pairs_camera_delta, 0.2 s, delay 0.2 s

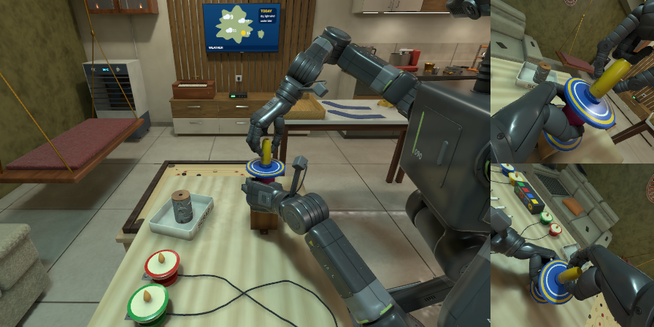R 57 -37 679, 0 88 47, -94 17 -31, 21, tips 14 30 123, 23 66 125, 6 65 124, -10 40 62, -21 39 56. L 55 60 724, 16 -10 98, 98 8 -15, 49, tips 15 -13 124, 24 -77 125, 7 -77 125, -11 -43 56, -22 -42 51. Base. Camera 537, 0 -88 -47

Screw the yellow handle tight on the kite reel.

R: position x=-1 y=+1 z=+0 rotation rx=+0.7 ry=+45.7 rz=+24.3 grip=-15 thumb thumb_x=+2 thumb_y=+13 thumb_z=-3 index index_x=-1 index_y=-6 index_z=-2 middle middle_x=+0 middle_y=-6 middle_z=-2 ring ring_x=+0 ring_y=+1 ring_z=-4 little little_x=+0 little_y=+0 little_z=-3 | L: position x=+1 y=+2 z=+1 rotation rx=-0.1 ry=+0.1 rz=+0.0 grip=-15 thumb thumb_x=+0 thumb_y=-21 thumb_z=-3 index index_x=-2 index_y=+10 index_z=-2 middle middle_x=-1 middle_y=+11 middle_z=-3 ring ring_x=+0 ring_y=+0 ring_z=+0 little little_x=+0 little_y=+0 little_z=+0 | base forward=+0 left=+0 turn_left=+0.0
